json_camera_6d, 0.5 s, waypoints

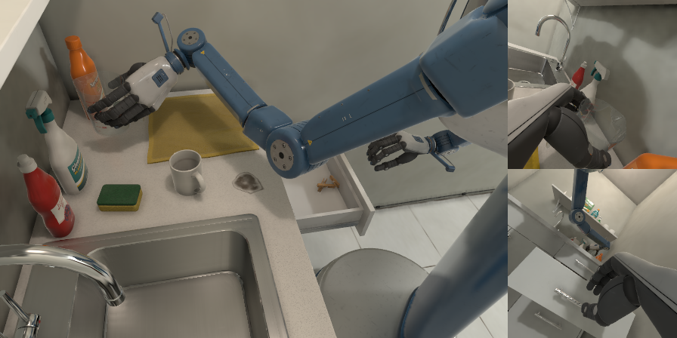R 459 -20 1303, -80 51 31, -57 -50 -66, 30, tips 21 41 177, 30 92 178, 6 92 178, -18 93 173, -39 95 156. L -401 -196 950, -90 26 35, 7 -70 71, 107, tips 22 -3 177, 29 -132 178, 6 -131 178, -18 -127 172, -39 -127 155. Camera 989, 3 -70 -71
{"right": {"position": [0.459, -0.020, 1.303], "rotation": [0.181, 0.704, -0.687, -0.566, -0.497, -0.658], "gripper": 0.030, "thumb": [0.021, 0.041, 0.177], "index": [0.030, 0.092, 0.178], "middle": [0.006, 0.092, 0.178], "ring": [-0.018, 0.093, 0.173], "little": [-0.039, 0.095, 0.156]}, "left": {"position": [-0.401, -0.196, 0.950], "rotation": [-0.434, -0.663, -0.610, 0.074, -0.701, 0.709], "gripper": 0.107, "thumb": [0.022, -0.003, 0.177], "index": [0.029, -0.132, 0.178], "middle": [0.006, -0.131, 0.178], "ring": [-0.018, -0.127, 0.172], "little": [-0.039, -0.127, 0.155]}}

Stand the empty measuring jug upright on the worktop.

{"right": {"position": [0.459, -0.020, 1.303], "rotation": [0.181, 0.704, -0.686, -0.567, -0.496, -0.658], "gripper": 0.030, "thumb": [0.021, 0.040, 0.177], "index": [0.030, 0.092, 0.178], "middle": [0.006, 0.092, 0.178], "ring": [-0.018, 0.093, 0.173], "little": [-0.039, 0.095, 0.155]}, "left": {"position": [-0.461, -0.160, 0.966], "rotation": [-0.440, -0.644, -0.625, 0.033, -0.707, 0.706], "gripper": 0.092, "thumb": [0.023, -0.026, 0.177], "index": [0.029, -0.120, 0.179], "middle": [0.006, -0.124, 0.178], "ring": [-0.018, -0.125, 0.172], "little": [-0.039, -0.129, 0.154]}}
